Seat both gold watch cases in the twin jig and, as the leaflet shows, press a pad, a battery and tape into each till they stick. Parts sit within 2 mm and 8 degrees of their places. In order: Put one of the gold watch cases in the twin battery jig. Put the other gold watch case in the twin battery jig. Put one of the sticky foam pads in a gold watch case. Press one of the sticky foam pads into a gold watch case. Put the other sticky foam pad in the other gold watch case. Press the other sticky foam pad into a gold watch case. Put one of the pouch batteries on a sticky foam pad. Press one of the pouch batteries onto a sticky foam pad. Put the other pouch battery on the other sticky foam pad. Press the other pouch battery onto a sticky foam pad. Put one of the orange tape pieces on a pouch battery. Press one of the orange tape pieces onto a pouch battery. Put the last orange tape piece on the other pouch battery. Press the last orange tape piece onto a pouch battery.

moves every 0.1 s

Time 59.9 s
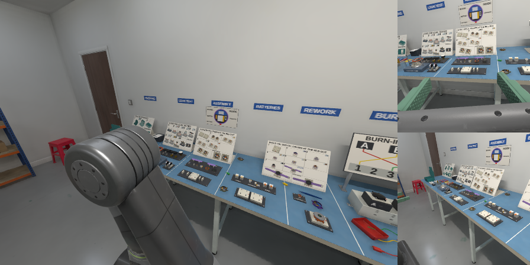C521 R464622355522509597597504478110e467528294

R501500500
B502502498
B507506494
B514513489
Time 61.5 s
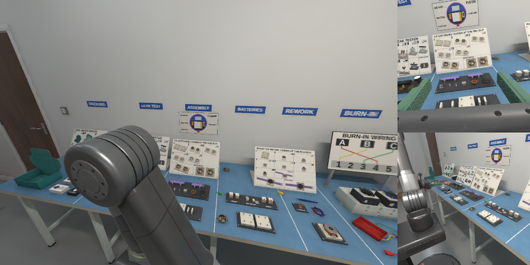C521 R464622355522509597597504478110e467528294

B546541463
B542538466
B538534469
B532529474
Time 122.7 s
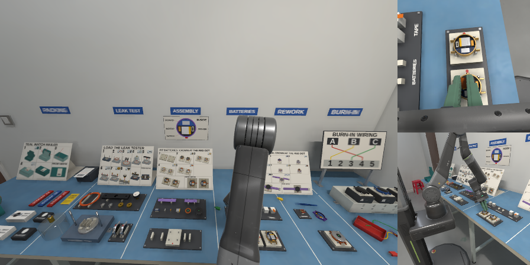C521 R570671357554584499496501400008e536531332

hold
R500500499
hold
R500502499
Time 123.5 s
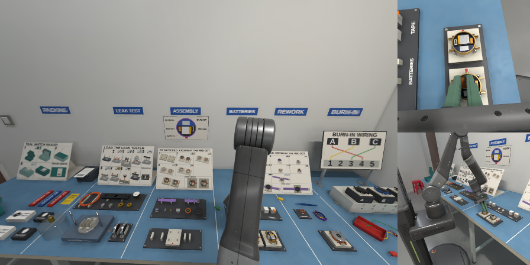C521 R570673357554584498496500400008e537533335

hold
hold
hold
hold
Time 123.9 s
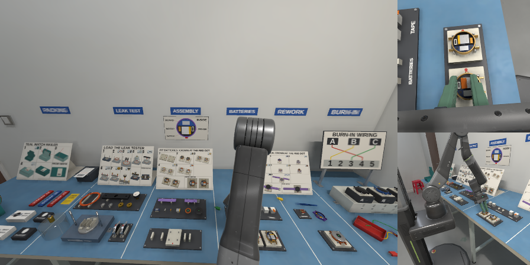C521 R570673357554584498496500400020e537533335

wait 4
R501500499
hold
hold
hold
R502499506
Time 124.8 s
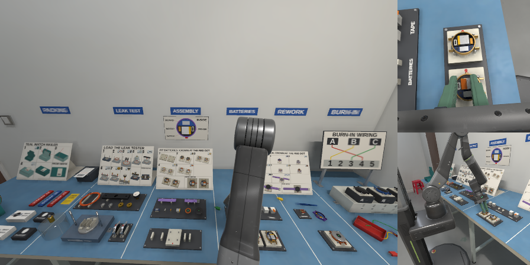C521 R570674357554584498496500400020e537533335

R504499511
R503501508
R501502502
R500501500
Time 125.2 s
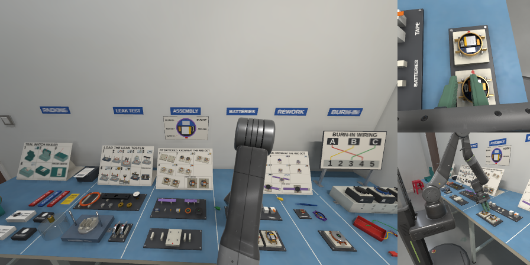C521 R571674360554584498496500400020e538534336

R500501500
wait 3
R499502500
hold
hold
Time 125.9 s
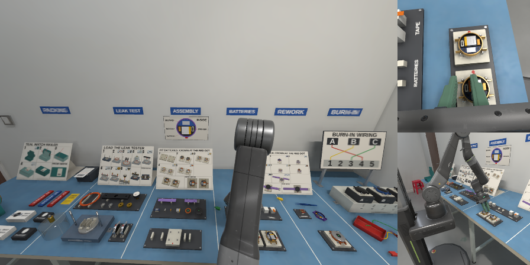C521 R571674361555584498496500400021e538534337

R500497499
R500492500501499500500
R502485502503492499500
R506480504505484498500
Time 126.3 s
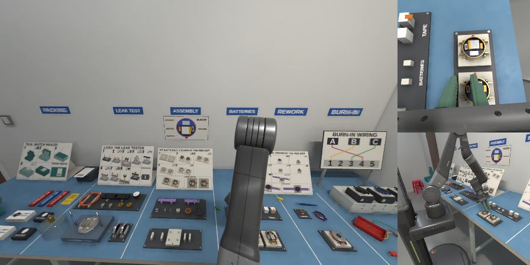C521 R572671361555584502501502400020e537532333

R516479511507476497500
R526481520508469497500
R534487527506465498500
R538493529503465499500
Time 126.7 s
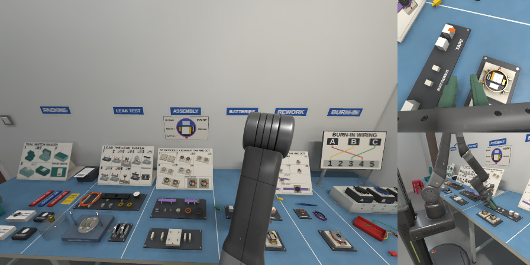C521 R584664371548580536548510413020e540527323

R533497525502472498500
R526498519502478497500
R520498517502481497500
R520498517501482497500
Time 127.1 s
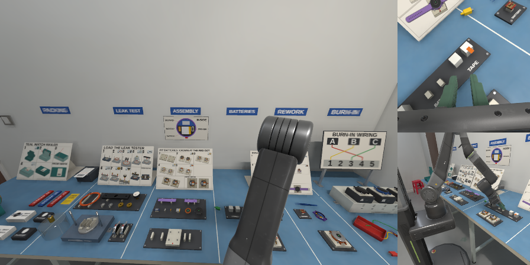C521 R595663379536577552574510434020e550530322

R524500519502476495500
R529503524502469493500
R532508524501466493500
R526513521498466494500
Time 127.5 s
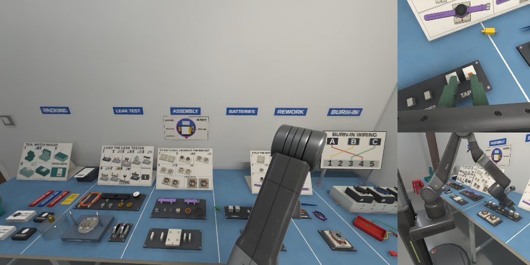C521 R607666389516575565596503473020e562536324

R516515513496473497500
R507514506496482499500
R502508501497491499500
R500502500499497499500
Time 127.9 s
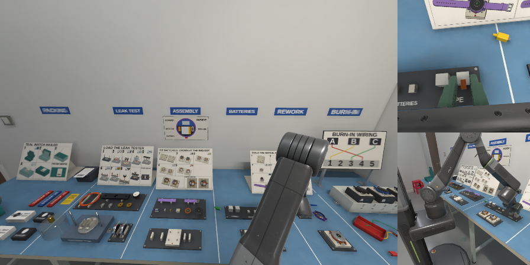C521 R610671391502578563600500497020e569543329

hold
R499499499
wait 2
R499499500
R498498500
hold
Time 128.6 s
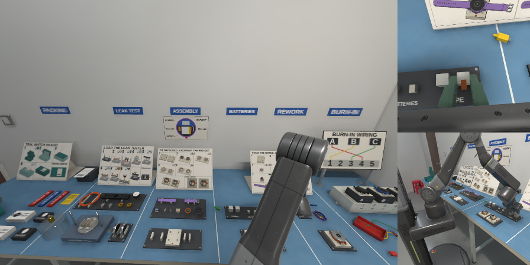C521 R610671391502578563600500496020e569543329

hold
hold
R499504500
R498508499
R499507499
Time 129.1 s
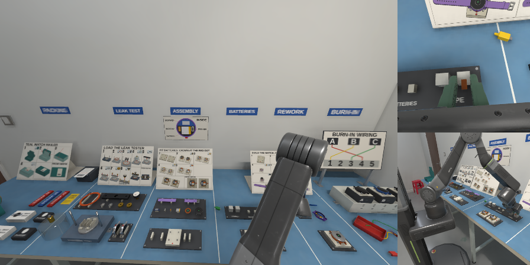C521 R610672392502578563600500497020e570544330

R499503499
hold
hold
R499499500500500500487
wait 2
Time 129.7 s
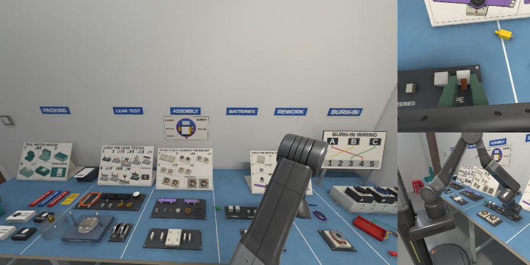C521 R610674391502578563600500496020e571545330

hold
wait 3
R499499499500500500497
hold
hold
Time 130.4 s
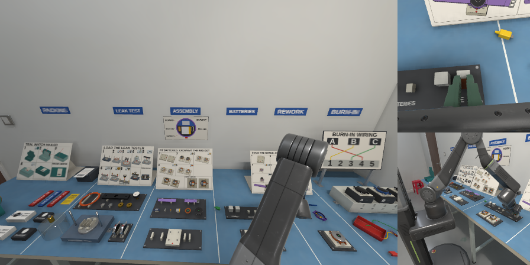C521 R610674391502578563600500496008e571545330

R499494498502506500500
R498488496504514499500
R494482490505523500500
R490480483504530501500
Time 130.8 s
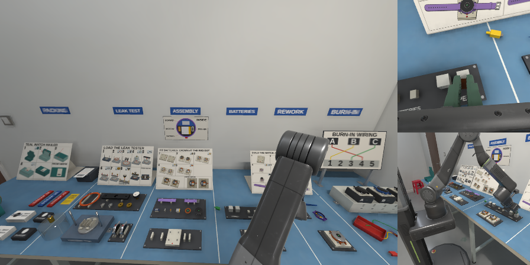C521 R609670390514575565597501477008e567541327

R487483476501534503500
R484489471498535505500
R482494469498535505500
R481496467498535504500
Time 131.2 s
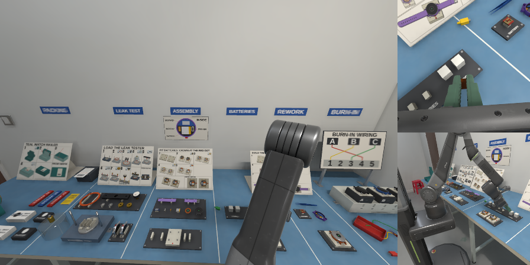C521 R604665380537576553578505437008e554532323

R480500465498535503500
R480502465499534501500
R480506467498534499500
R481512468497535498500
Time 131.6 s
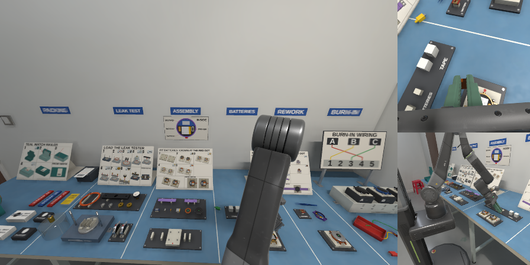C521 R595665364558578523531505405008e546529324

R486515476496530498500
R492515487496521499500
R497511494497512500500
hold
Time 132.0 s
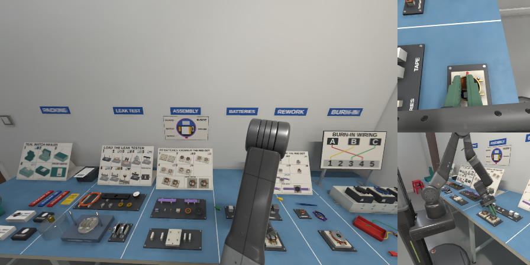C521 R591671356563578499498500400008e546534333

hold
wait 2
R500500500
R501500500
hold
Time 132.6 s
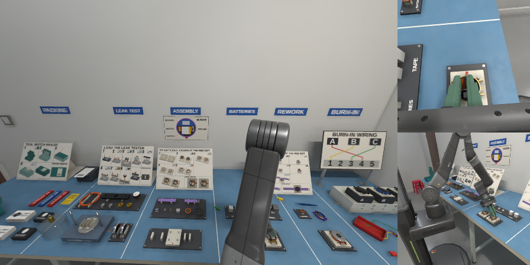C521 R591671357563578498497500400008e546534333

hold
hold
R499503500500501499500
R500505500
R500505500500501500500
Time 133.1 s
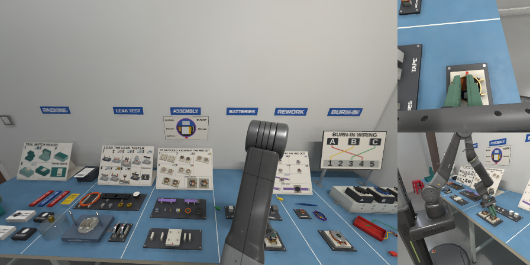C521 R591673357563577497496500400008e547536335

R500503499501501500512
R499501499501500500500
hold
hold
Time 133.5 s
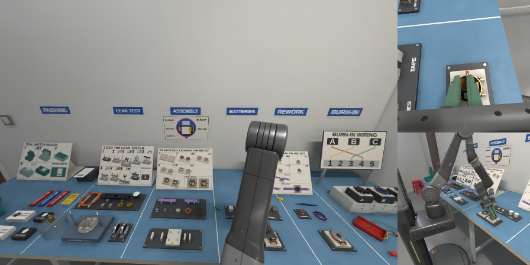C521 R591674357563578498496500400008e547536336

hold
hold
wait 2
R501499505
R502499511
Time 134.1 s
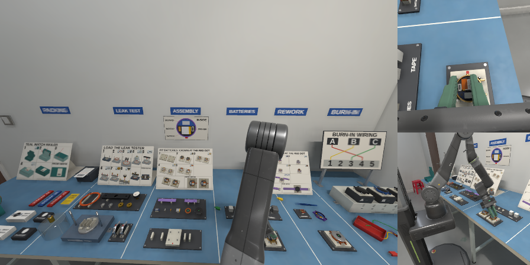C521 R592673358563578498496500400020e547536336

R501501509
R500502503
hold
R499501499
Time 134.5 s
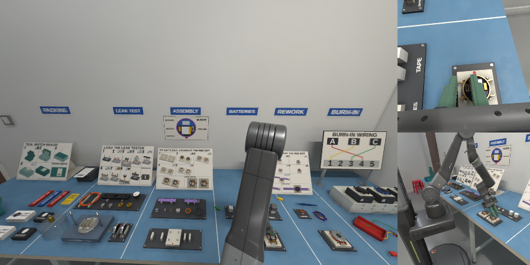C521 R592674360563577498496500400020e547537337

hold
hold
R500502499
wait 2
R499497499
R499491499500500500540
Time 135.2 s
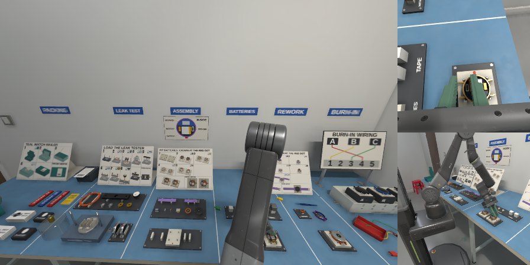C521 R592673360563577498496500400020e547537337

R496481499500500500540
R490471499500500500540
R479463500500500500540
R469460501500500500534
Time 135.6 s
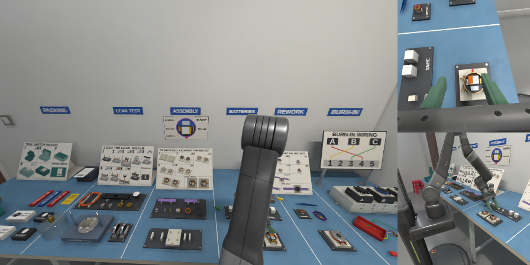C521 R586660360563577498496500400060e540529327

R463460501
R462463500
R469471500
R479480500
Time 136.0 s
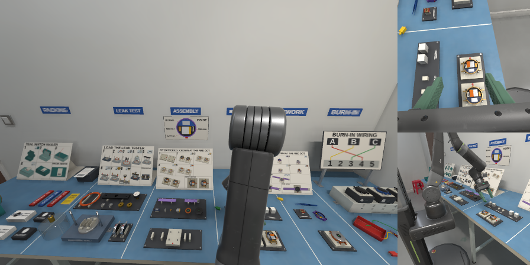C521 R572646361563577498496500400069e528521314

R490489500
R496496500
hold
hold
R512507495
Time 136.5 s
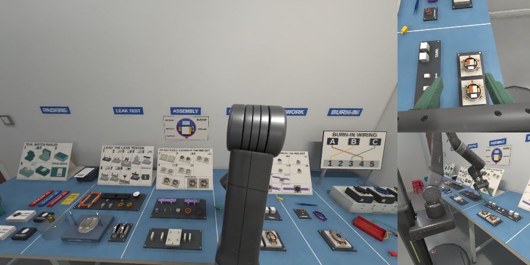C521 R570645361563577497496500400069e526520311

R524516490
R532527487
R533536487
R531543487
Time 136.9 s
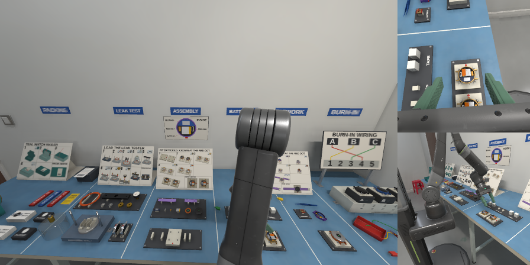C521 R582655356563578497496500400069e535524319

R526545489
R516538493
R507528497
R502518498
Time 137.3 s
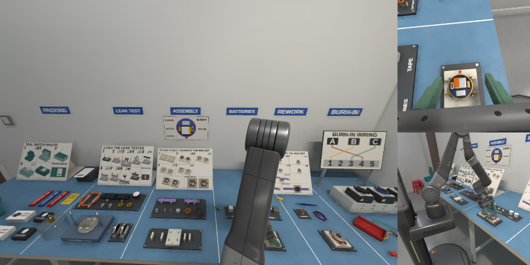C521 R590672353563578497496500400069e546534333

R500511499
R499506499
R499503500
R499502499
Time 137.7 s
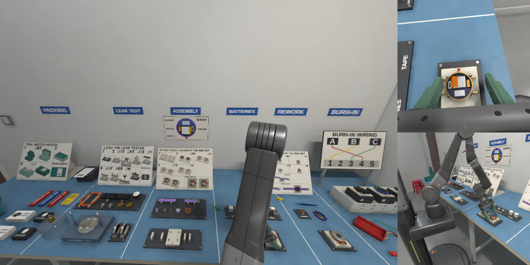C521 R590675353563577497496500400069e547537337

hold
hold
R500499500
hold
R500499499
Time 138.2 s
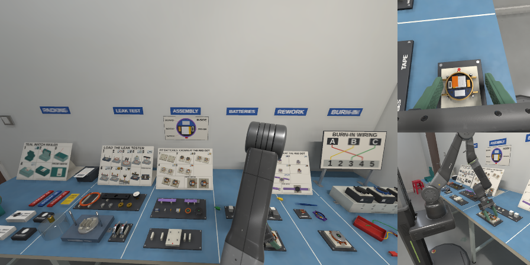C521 R590676353563577497496500400069e547537337

R499499497
hold
R499500497
hold
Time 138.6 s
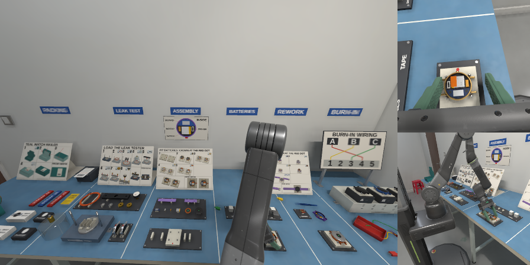C521 R590676352563577497496500400069e547537337

hold
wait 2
R499499498
hold
hold
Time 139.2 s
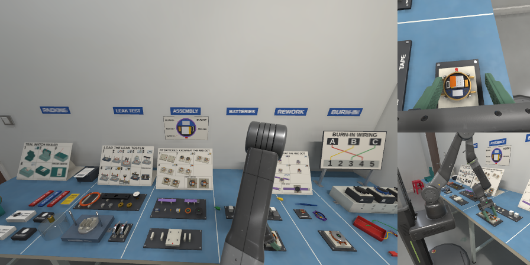C521 R590676352563577497496500400069e547537337

hold
R499499500
R499498502
R500493502
R499487502
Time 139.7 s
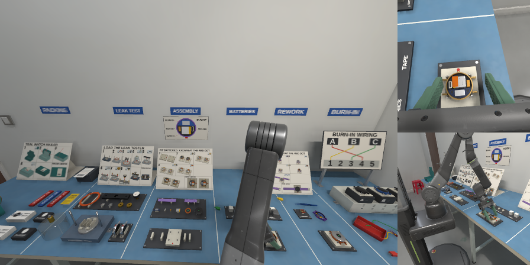C521 R590674353563577497496500400069e547536336

R496479501
R490471501
R479464501
R469461502
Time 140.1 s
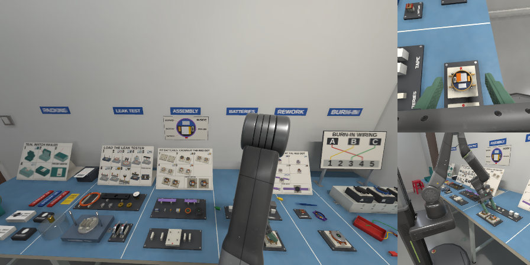C521 R585663354563577497496500400069e539528325

R463461503
R462464503
R469472502500500501500
R479481501
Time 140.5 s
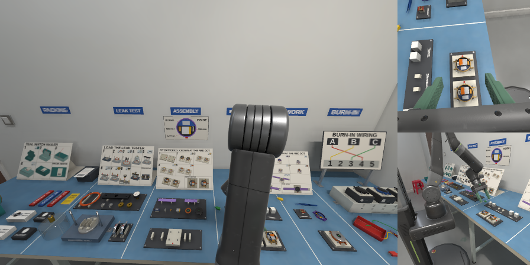C521 R570647355563578498496500400069e527520311

R490490500
hold
R500500500
R500500500
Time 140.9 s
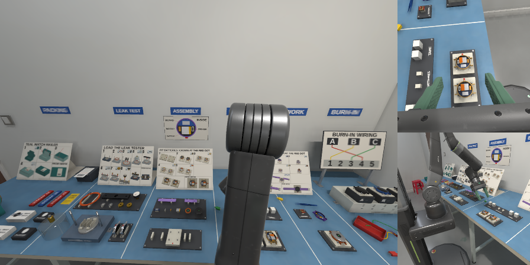C521 R568646355563578498496500400069e525519308

hold
hold
hold
hold
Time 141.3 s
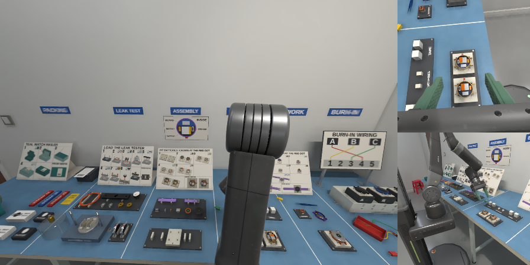C521 R568646355563578498496500400069e525519308

hold
hold
hold
hold
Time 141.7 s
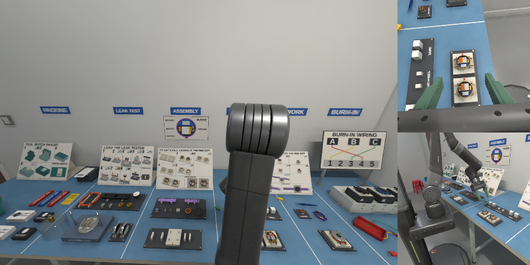C521 R568646355563578498496500400069e525519308

done
